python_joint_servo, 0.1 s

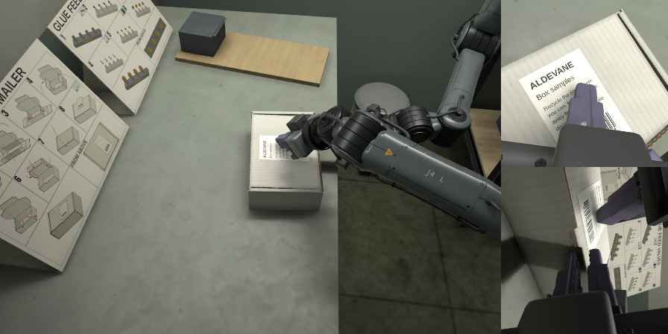R joints 4 6 -62 90 63 -20 -84, 498 -22 77, 96 -6 -26, 26 -2 97, 12. L joints 48 26 -65 83 -40 -25 69, 594 -6 93, 43 -53 -73, -71 -70 10, 0. Torso joints 508. Base. Camera 689 629 791, -2 -63 -78, -100 3 0
right.servo_j([0.076, 0.099, -1.078, 1.567, 1.105, -0.343, -1.466])
right.gripper.move(0.012)
left.servo_j([0.839, 0.450, -1.129, 1.457, -0.702, -0.431, 1.212])
left.gripper.move(0.000)
torso.move(0.508)
base.move(0.000, 0.000, 0.000)

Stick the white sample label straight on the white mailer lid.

right.servo_j([0.076, 0.098, -1.077, 1.565, 1.105, -0.341, -1.465])
left.servo_j([0.796, 0.487, -1.131, 1.545, -0.712, -0.467, 1.240])
